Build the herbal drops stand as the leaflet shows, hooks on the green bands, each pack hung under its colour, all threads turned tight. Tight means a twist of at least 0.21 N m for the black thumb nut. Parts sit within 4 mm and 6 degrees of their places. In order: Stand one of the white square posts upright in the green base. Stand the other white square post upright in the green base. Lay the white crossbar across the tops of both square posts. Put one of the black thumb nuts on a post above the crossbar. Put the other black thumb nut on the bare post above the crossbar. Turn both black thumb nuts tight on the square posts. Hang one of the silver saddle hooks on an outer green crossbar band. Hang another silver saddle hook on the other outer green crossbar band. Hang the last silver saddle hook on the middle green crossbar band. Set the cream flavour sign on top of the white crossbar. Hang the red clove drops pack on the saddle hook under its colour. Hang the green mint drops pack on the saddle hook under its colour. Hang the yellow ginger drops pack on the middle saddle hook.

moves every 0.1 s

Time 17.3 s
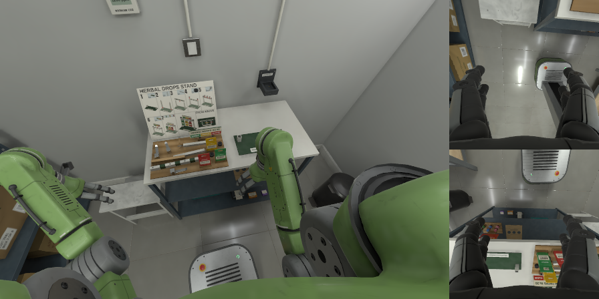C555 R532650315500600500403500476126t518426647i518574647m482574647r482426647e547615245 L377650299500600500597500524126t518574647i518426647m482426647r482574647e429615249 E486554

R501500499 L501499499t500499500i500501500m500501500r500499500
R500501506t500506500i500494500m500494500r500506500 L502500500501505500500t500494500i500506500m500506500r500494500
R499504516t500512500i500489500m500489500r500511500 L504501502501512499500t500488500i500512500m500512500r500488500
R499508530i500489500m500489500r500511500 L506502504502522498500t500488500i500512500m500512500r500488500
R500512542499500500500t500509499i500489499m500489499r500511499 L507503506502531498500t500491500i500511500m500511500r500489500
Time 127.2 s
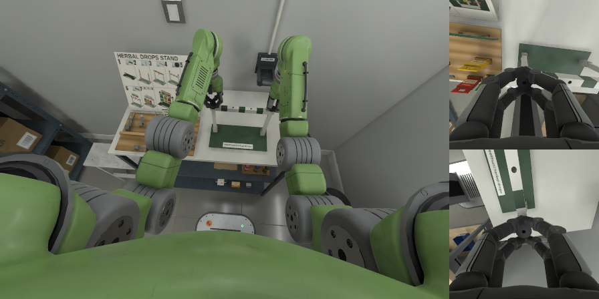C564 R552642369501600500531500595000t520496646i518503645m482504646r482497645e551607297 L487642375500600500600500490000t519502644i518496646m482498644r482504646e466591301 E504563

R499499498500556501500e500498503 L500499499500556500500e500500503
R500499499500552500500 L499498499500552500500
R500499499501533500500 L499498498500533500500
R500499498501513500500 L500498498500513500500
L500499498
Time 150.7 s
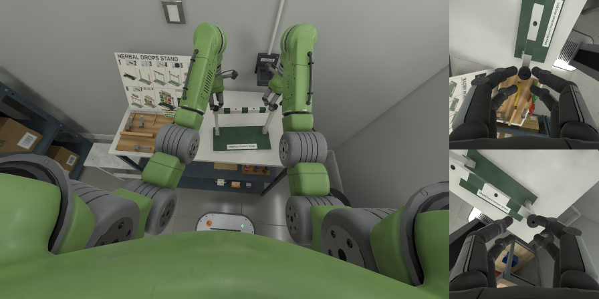C564 R552634369500600500580500561035t519474647i518525647m482525647r482474647e551600297 L490635371500600500524500403022t518519647i518481646m482481646r482519647e468601302 E504563

L500499498500490499500
hold
L499499499500500500500
hold
Le498484495
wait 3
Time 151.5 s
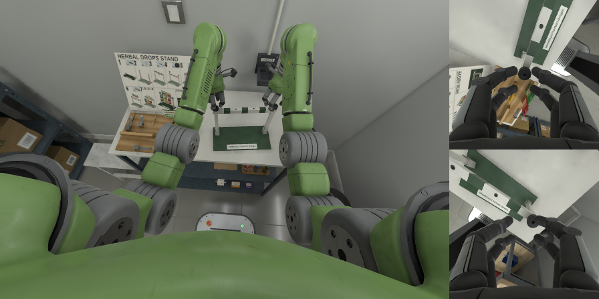C564 R552635369500600500580500561035t519474647i518525647m482525647r482474647e550600297 L490635371500600500533500406022t518519647i518481646m482481646r482519647e468600302 E504563

L499499498
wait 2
L500499498
hold
L500500498500495500500
L500502498500487500500
L500503498500480500500
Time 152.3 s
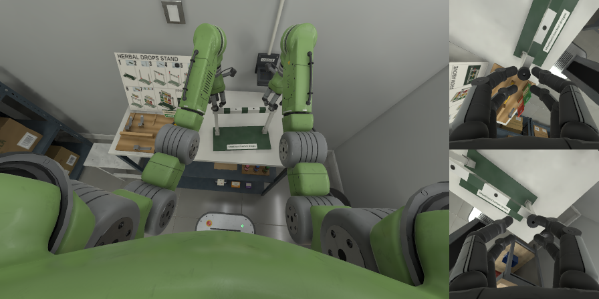C564 R552634369500600500580500561035t519474647i518525647m482525647r482474647e550600297 L490636371500600500544500410022t518519647i518481646m482481646r482519647e468601302 E504563

L500504498500477500500
L500506498500480500500
L499508498501486500500
L499509498500493501500
L499510499500497500500
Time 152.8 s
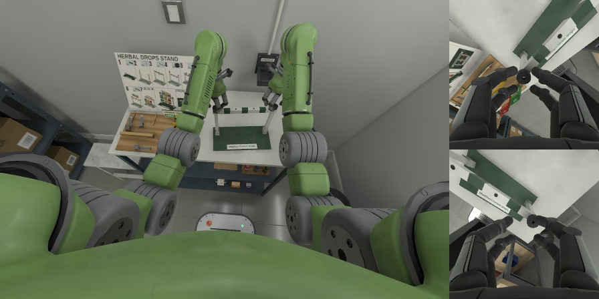C564 R552634369500600500580500561035t519474647i518525647m482525647r482474647e551600297 L490640370500600500566500425022t518519647i518481646m482481646r482519647e468605301 E504563

L500507499t500495500i500504500m500504500r500495500
hold
Lt500495500i500505500m500504500r500495500
Lt500495500i500505500m500504500r500495500
Lt500495500i500505500m500504500r500495500
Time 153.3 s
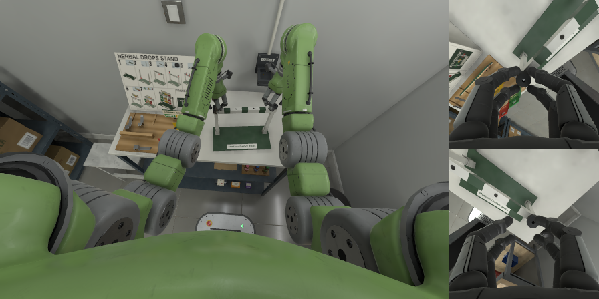C564 R552634369500600500580500561035t519474647i518525647m482525647r482474647e551600297 L490642371500600500566500425009t518512647i518487646m482486646r482513647e468607301 E504563

Lt500495500i500505500m500504500r500495500
Lt500495500i500505500m500504500r500495500
Lt500495500i500505500m500504500r500495500
Lt500499500i500500499m500504501r500499500
Lt500496498i500506497m500504498r500494497
Lt500489494i500516492m500514493r500484492
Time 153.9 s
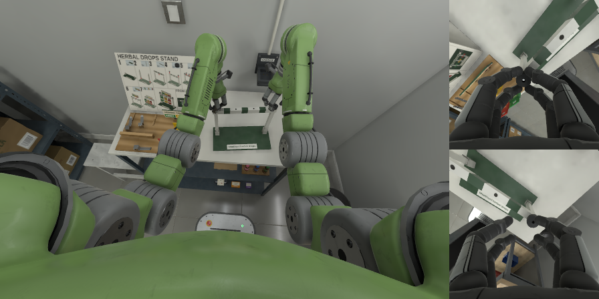C564 R552635369500600500580500561035t519474647i518525647m482525647r482474647e550600297 L490642371500600500566500425001t518507647i518491646m482490647r482508647e468607301 E504563

Lt500485492i500521490m500519489r500479489
Lt500487493m500518491
Lt500486493i500519490m500520490r500481490
Lt500484491i500521488m500522488r500480488
Lt500482490i500524486m500524486r500477486
Lt499485492i500520489m500521489r500481489
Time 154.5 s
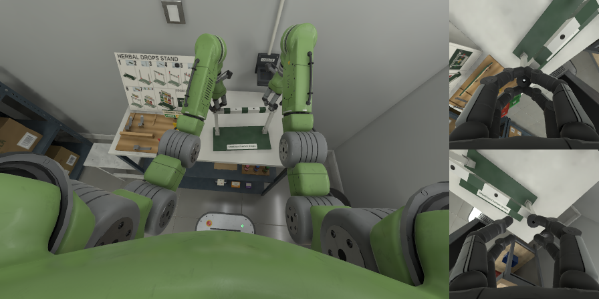C564 R552634369500600500580500561035t519474647i518525647m482525647r482474647e551600297 L490642370500600500566500425000t519505645i518495645m482492645r482503645e468607301 E504563

Lt499488494i500516492m500516492r500485492
hold
R500499499500496500500t500506500i500495500m500495500r500505500
R500499499500489500500
R500499498500479500500i500495500m500495500r500505500
R500499498500470500500t500503499i500496499m500496499r500504499e500490499 Le500501502
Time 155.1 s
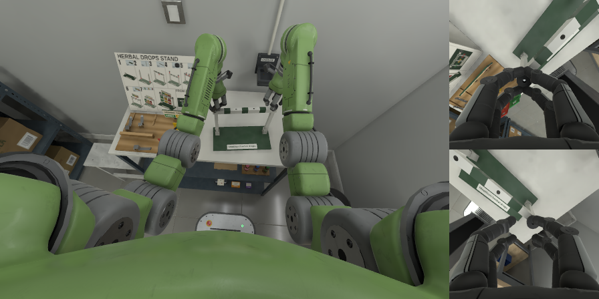C564 R552635369500600500569500572025t519480647i518521647m482521647r482479647e551599296 L490642370500600500566500425000t519505645i518494645m482492645r482503645e468607301 E504563

R501499499500465500500t500508497i500489497m500489497r500511497
R501499499500463500500t500501500i500499500m500499500r500501500
R500500499500462500500r500499501
R500499500500461500500
R500499500500461500500
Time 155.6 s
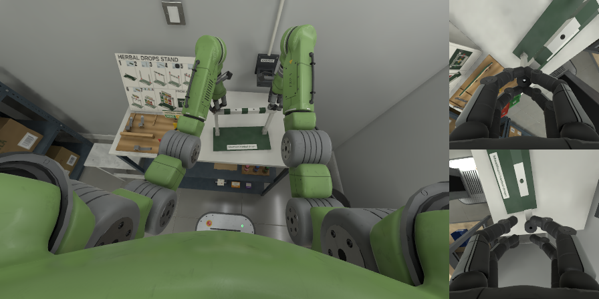C564 R552636370500600500509500600020t519482647i518518646m482518646r482482647e551596296 L490643371500600500566500425000t519505645i518494645m482492645r482503645e468608301 E504563

R501499499500462500500t500499500
R501499499500462500500
R500499499500462500500
R501498499500462500500
R500499499500462500500
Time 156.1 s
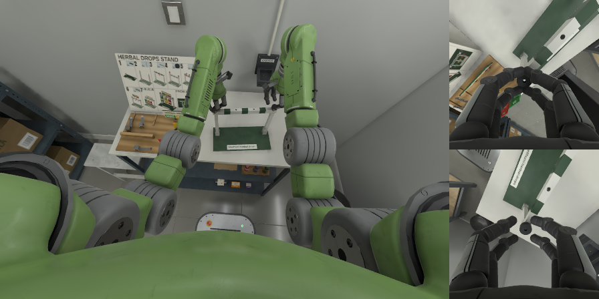C564 R553636370500600500442500582022t519481647i518519646m482519646r482481647e551592295 L490643370500600500566500425000t519505645i518494645m482492645r482503645e468608301 E504563

R501499499500462500500
R500499499500461500500
R501499499500461500500
R500500499500462500500e500500502
R501499500501462500500
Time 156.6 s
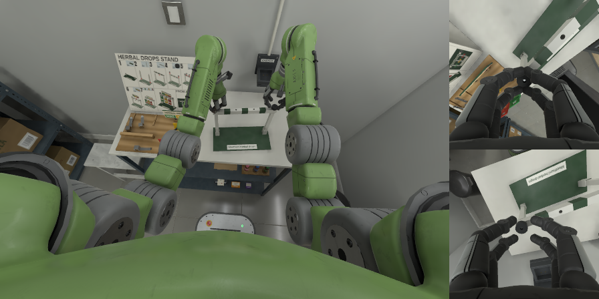C564 R553635370500600500403500525022t519481647i518519646m482519646r482481647e551589295 L490642371500600500566500425000t519505645i518494645m482492645r482503645e468608301 E504563

R501499499500462500500e501501503
R501499499500462500500
R500500499500461500500e500501503
R500499499500461500500
R500499499500462500500e500500503
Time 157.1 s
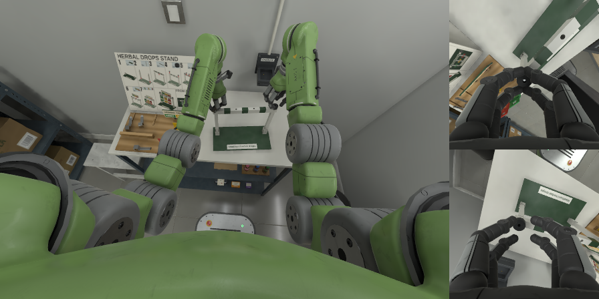C564 R554635371500600500410500457022t519481647i518519646m482519646r482481647e551588295 L490642370500600500566500425000t519505645i518494645m482492645r482503645e468607301 E504563

R501499500500462500500
R501500499500461500500e500502503
R500499499501461500500
R500499499500462500500
R500499499500462500500
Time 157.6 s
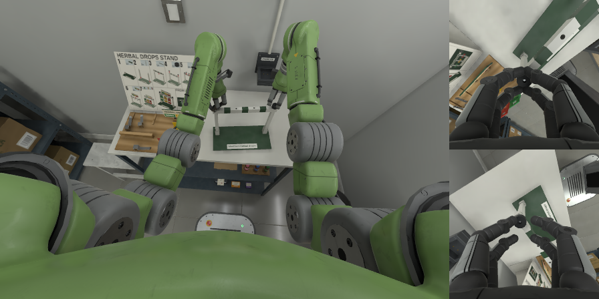C564 R554634371500600500459500409022t519481647i518519646m482519646r482481647e551586295 L490641371500600500566500425000t519505645i518494645m482492645r482503645e468606301 E504563

R501499499500462500500
R501500499500462500500
R501499499501461500500
R500499499501461500500
R500499499500462500500
